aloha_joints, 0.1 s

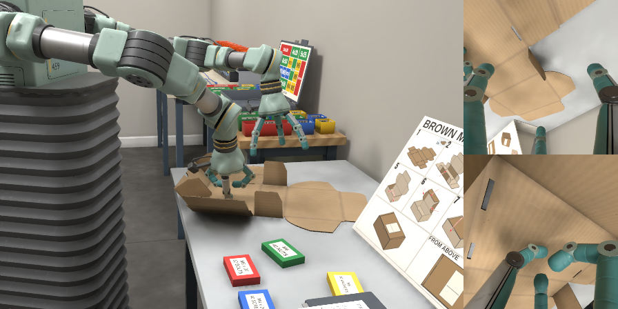R joints 86 9 -122 77 112 -51 -12, 530 17 12, 4 25 -97, -1 97 25, 12, tips 0 4 143, 17 10 108, -16 10 108. L joints 75 24 -75 68 100 -96 -20, 651 154 120, 20 -10 -97, 3 99 -10, 142, tips 0 82 147, 71 -41 147, -71 -40 147. Torso joints 364. Base. Camera 703 -1127 478, -14 95 -29, 99 15 2
[1.306, 0.425, -1.305, 1.191, 1.739, -1.677, -0.353, 1.00, 0.000, 0.082, 0.147, 0.071, -0.041, 0.147, -0.071, -0.040, 0.147, 1.504, 0.162, -2.123, 1.347, 1.950, -0.885, -0.209, 0.08, 0.000, 0.004, 0.143, 0.017, 0.010, 0.108, -0.016, 0.010, 0.108, 0.364, 0.000, 0.000, 0.000]

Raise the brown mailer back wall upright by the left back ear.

[1.299, 0.423, -1.305, 1.188, 1.732, -1.670, -0.357, 0.91, 0.000, 0.070, 0.147, 0.061, -0.036, 0.147, -0.062, -0.035, 0.147, 1.478, 0.149, -2.137, 1.316, 1.941, -0.888, -0.216, 0.23, 0.000, -0.035, 0.157, 0.017, 0.010, 0.108, -0.016, 0.010, 0.108, 0.363, 0.000, 0.000, 0.000]
